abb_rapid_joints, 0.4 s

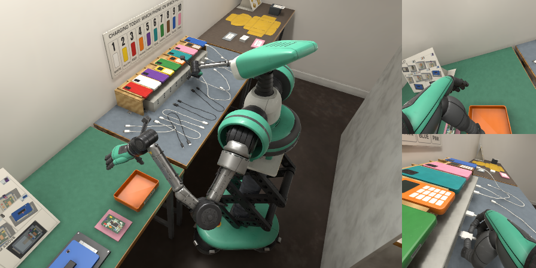R joints 75 56 -81 80 34 -82 136, 617 -453 33, 42 -5 -91, -7 -100 2, 4, tips 19 33 107, 18 59 108, 6 45 63, -10 43 56, -22 42 51. L joints 6 54 33 124 53 -96 36, 436 428 203, 7 -16 -98, -91 -42 0, 96, tips 15 12 123, 21 -106 124, 4 -106 125, -13 -107 122, -28 -104 102. Torso joints 228. Base. Camera -58 876 1014, 27 -64 -72, -89 -45 6
T_ROB_R: MoveAbsJ [75.3,55.6,-81.1,80.3,33.7,-81.6,135.8], vmax, fine, tool0;
T_ROB_R: g_MoveTo 4.4;
T_ROB_R: Set_thumb [18.6,32.7,106.6];
T_ROB_R: Set_index [18.1,59.2,108.3];
T_ROB_R: Set_middle [6.3,44.8,63.1];
T_ROB_R: Set_ring [-10.3,42.5,55.7];
T_ROB_R: Set_little [-21.9,41.7,50.7];
T_ROB_L: MoveAbsJ [5.5,53.8,32.7,124.3,53.3,-96.0,36.4], vmax, fine, tool0;
T_ROB_L: g_MoveTo 96.0;
T_ROB_L: Set_thumb [15.1,12.0,123.1];
T_ROB_L: Set_index [21.1,-105.7,124.2];
T_ROB_L: Set_middle [4.0,-106.2,125.3];
T_ROB_L: Set_ring [-12.5,-106.9,121.5];
T_ROB_L: Set_little [-28.1,-104.4,102.2];
Set_torso [227.7];
Set_base [0.0,0.0,0.0];

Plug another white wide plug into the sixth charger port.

T_ROB_R: MoveAbsJ [75.5,53.5,-80.8,77.5,33.7,-82.9,136.6], vmax, fine, tool0;
T_ROB_R: g_MoveTo 0.0;
T_ROB_R: Set_thumb [18.3,49.7,96.5];
T_ROB_R: Set_index [21.6,42.6,98.1];
T_ROB_R: Set_ring [-10.3,43.5,55.7];
T_ROB_R: Set_little [-21.4,41.6,50.7];
T_ROB_L: MoveAbsJ [5.6,53.8,32.6,124.2,53.3,-95.9,36.4], vmax, fine, tool0;
Set_base [0.1,0.0,0.0];
